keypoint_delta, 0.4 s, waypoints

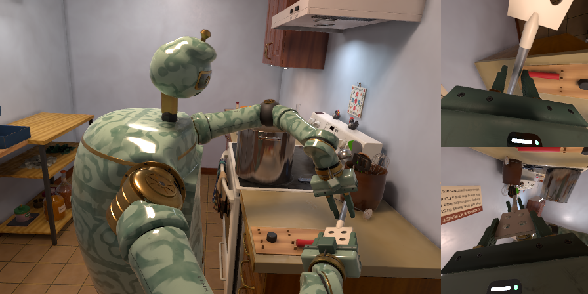R 304 408 612, 47 1 88, -83 35 44, 63. L 368 405 728, 43 90 -8, -80 42 42, 30. Base. Camera 597, 2 30 95, 100 -6 0

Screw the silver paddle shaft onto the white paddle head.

R501500499459463522537535480 L500500499523487488475512514 B500500500
